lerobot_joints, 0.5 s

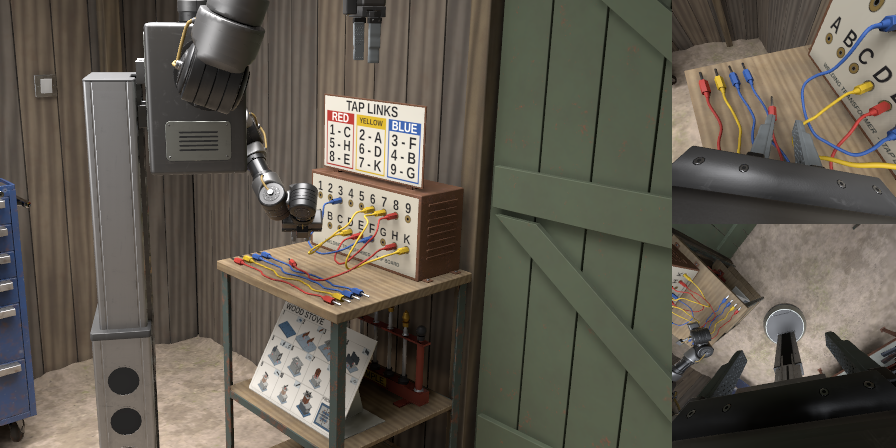R joints 161 9 -124 113 -40 57 -161, 378 -77 1444, 0 0 -100, 0 -100 0, 110. L joints 28 54 -92 105 61 -107 -83, 346 512 908, 8 73 -68, 99 -11 -1, 26. Torso joints 930. Base. Camera 1 -1576 1510, 20 94 -26, 98 -21 2
{"right_j1.pos": 160.9, "right_j2.pos": 9.1, "right_j3.pos": -123.7, "right_j4.pos": 113.2, "right_j5.pos": -40.1, "right_j6.pos": 56.6, "right_j7.pos": -160.9, "right_grip.pos": 100, "left_j1.pos": 28.3, "left_j2.pos": 54.3, "left_j3.pos": -92.3, "left_j4.pos": 104.6, "left_j5.pos": 60.7, "left_j6.pos": -106.7, "left_j7.pos": -83.0, "left_grip.pos": 23, "t1.pos": 930.0, "forward.pos": 0.0, "left.pos": 0.0, "turn_left.pos": 0.0}

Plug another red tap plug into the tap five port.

{"right_j1.pos": 160.9, "right_j2.pos": 9.0, "right_j3.pos": -123.7, "right_j4.pos": 113.1, "right_j5.pos": -40.1, "right_j6.pos": 56.7, "right_j7.pos": -161.0, "right_grip.pos": 100, "left_j1.pos": 18.7, "left_j2.pos": 45.3, "left_j3.pos": -82.7, "left_j4.pos": 87.0, "left_j5.pos": 67.6, "left_j6.pos": -100.9, "left_j7.pos": -90.1, "left_grip.pos": 23, "t1.pos": 929.9, "forward.pos": 0.1, "left.pos": 0.0, "turn_left.pos": 0.0}
